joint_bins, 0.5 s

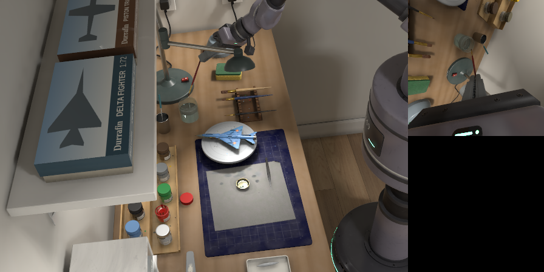R joints 41 57 91 111 32 -102, 615 -366 209, 77 -13 -63, 58 56 59, 3. Torso joints 211. Camera 599 1005 1277, 3 -69 -72, -99 7 -10

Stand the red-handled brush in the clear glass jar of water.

124 140 123 143 130 113 1 128
